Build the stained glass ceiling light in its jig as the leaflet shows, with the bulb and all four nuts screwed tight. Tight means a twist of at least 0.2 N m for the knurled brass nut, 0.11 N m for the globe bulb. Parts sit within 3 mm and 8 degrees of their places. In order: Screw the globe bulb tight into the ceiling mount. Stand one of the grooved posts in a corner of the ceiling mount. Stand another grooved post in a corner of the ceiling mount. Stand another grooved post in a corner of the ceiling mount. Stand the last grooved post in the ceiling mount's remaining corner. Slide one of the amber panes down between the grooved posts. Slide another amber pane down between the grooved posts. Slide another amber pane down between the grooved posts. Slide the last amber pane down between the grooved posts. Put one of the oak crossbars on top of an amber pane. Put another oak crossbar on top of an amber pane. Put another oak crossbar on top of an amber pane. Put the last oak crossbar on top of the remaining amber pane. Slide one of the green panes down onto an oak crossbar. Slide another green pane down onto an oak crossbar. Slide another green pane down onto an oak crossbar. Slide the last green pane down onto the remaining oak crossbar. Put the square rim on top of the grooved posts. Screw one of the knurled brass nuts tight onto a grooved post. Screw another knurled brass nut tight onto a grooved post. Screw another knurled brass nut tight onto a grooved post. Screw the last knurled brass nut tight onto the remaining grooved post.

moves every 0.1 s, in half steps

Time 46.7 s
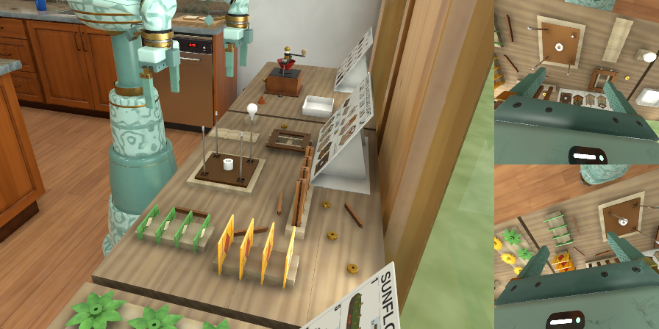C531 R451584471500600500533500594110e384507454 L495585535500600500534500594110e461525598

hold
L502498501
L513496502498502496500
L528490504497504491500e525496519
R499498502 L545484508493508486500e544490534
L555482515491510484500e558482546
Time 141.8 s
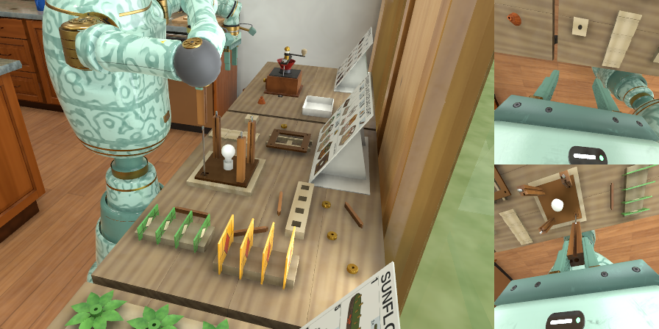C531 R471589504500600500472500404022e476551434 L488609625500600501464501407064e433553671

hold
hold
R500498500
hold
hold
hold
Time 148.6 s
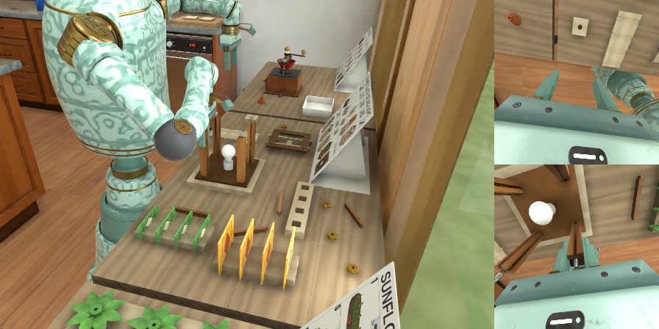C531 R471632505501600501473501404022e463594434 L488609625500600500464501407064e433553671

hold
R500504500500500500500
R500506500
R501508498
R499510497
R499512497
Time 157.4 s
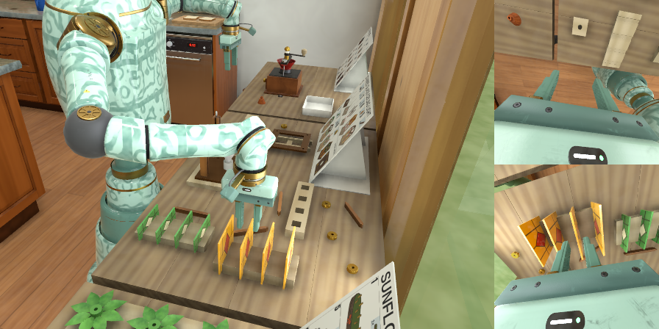C531 R503637413500600500404500527026e432573402 L488609625500600501464501407064e433553671

hold
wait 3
R500510500
R499522502
R497534501
R497540501
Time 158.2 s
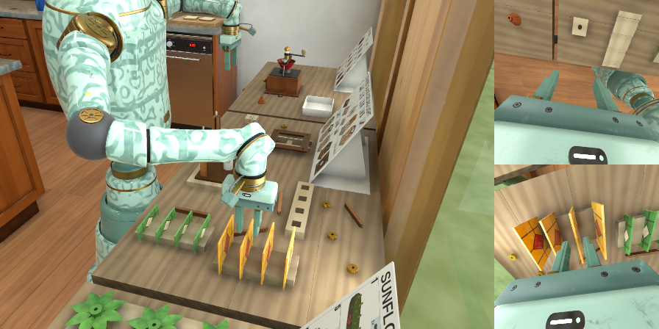C531 R503640413500600500404500527026e432575402 L488609625500600501464501407064e433553671

R499536502
R500526500
R498514499
hold
hold
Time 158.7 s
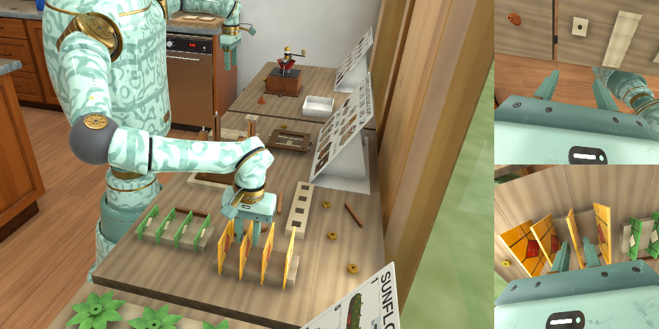C531 R503647413500600500404500527026e433578403 L488609625500600501464501407064e433553671

hold
R500500500500500500474
hold
hold
hold
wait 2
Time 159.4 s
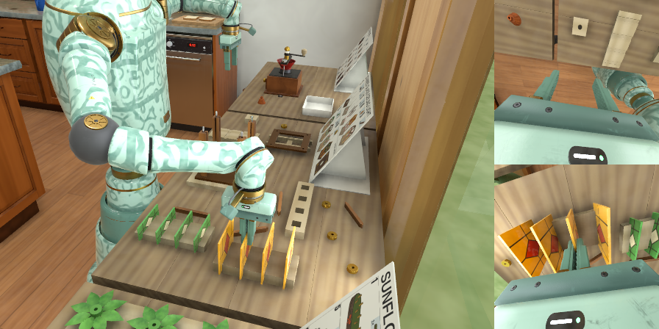C531 R503647413500600500404500527003e433578403 L488609625500600501464501407064e433553671

R500482500
R499458502500498500500
R497426508501490498500
R495402518501480498500
R491390542500470500500
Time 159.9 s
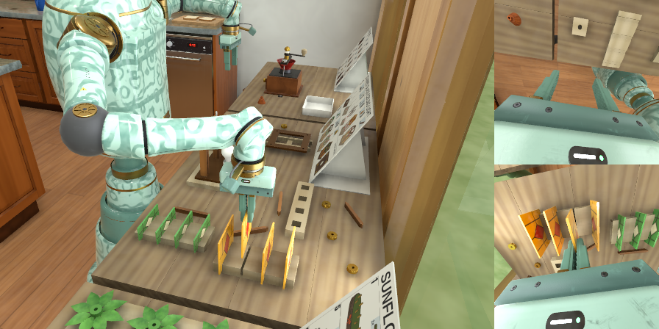C531 R502630416501600500401501517003e431572401 L488609625500600501464501407064e433553671

R487394570501460503500
R483406590501452503500
R479418604502450501500
R475430613502450501500
R476440619501448503500
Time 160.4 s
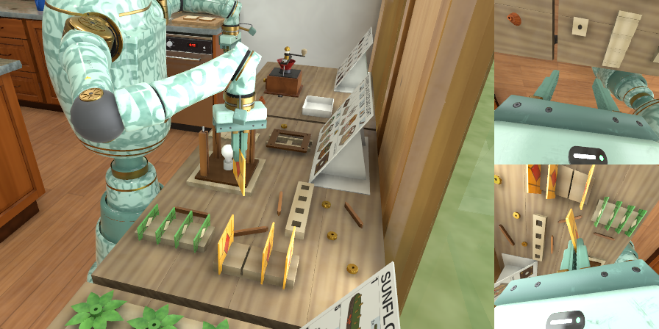C531 R497607443501600499404501472003e437565401 L488609625500600501464501407064e433553671

R475448623501446503500
R473456626502446501500
R474462629502446501500
R474468629502446501500
R473474631502442501500
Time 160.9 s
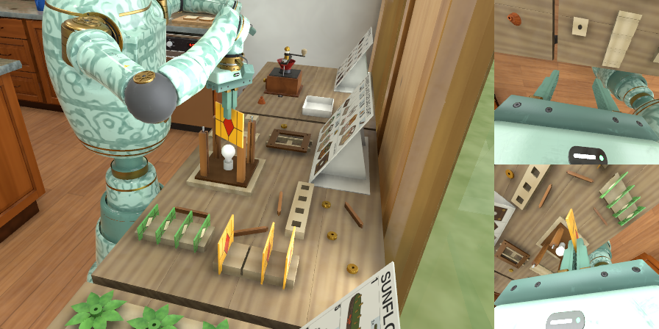C531 R491597473501600499426500432003e457561412 L488609625500600501464501407064e433553671

R471482630502440501500
R473492616502442501500
R479504596502446501500
R487516559502460501500
R493522524500476500500
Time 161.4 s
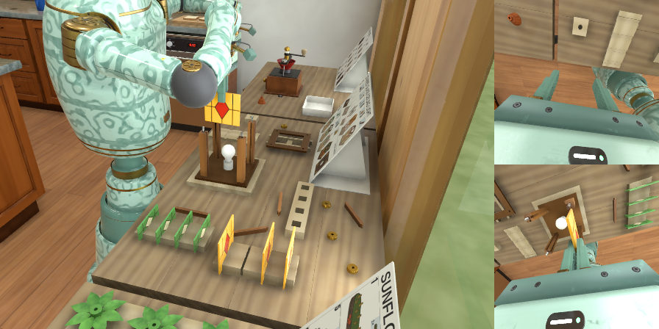C531 R485597501500600499470499405003e474561432 L488609625500600501464501407064e433553671

R496514507
hold
hold
hold
R500500500
hold
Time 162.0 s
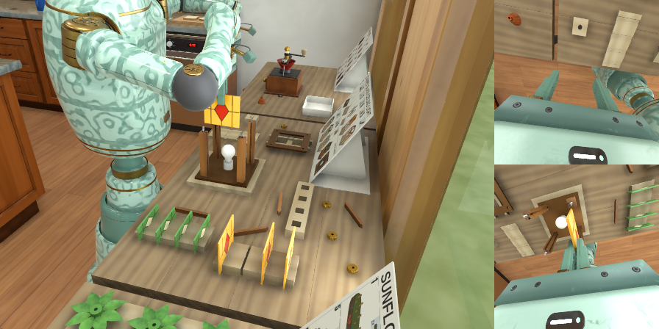C531 R485599501500600499472499404003e475563433 L488609625500600501464501407064e433553671

hold
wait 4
R501504498500498500500
R502510497
R502518497
R501522498
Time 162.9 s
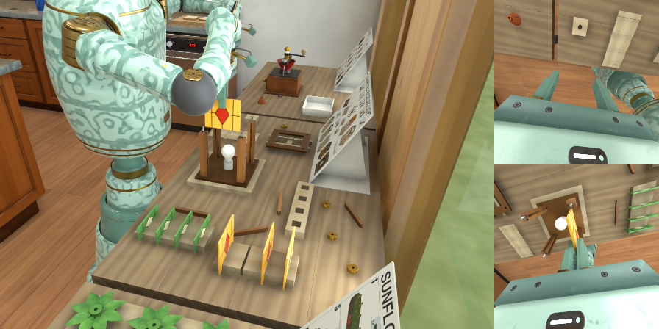C531 R486602501500600499473499404003e474566432 L488609625500600501464501407064e433553671

R498522499
R498522499
R500516500
R500510500
R499510502
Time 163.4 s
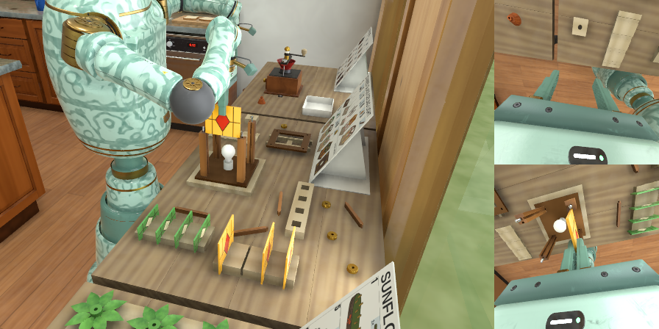C531 R486607501500600499473499404003e473570432 L488609625500600501464501407064e433553671

R497510501
hold
hold
hold
R500514500
R500532500
